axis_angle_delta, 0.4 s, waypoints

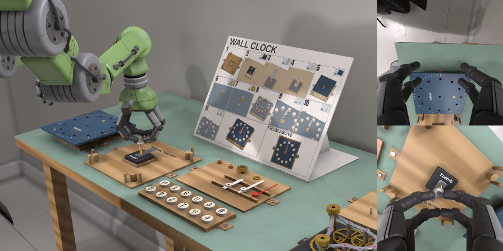R 463 57 48, 4 3 -100, -59 81 0, 12, tips 18 -16 131, 18 12 132, -18 7 129, -18 -7 129. L 445 442 95, 0 0 -100, 100 0 0, 80, tips 18 48 147, 18 -48 147, -18 -48 147, -18 47 147. Base. Camera -297 -1075 588, 59 73 -35, 76 -64 -6

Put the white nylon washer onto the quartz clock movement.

right position: 0.0 0.2 -1.1; gripper: 0.0; thumb: 0.0 0.5 -0.3; index: 0.0 -0.7 -0.4; middle: 0.0 -0.1 -0.1; ring: 0.0 0.1 -0.1
left position: 0.0 0.0 0.0; gripper: 8.0; thumb: 0.0 0.0 0.0; index: 0.0 0.0 0.0; middle: 0.0 0.0 0.0; ring: 0.0 0.0 0.0
base: 0.0 0.0 0.0
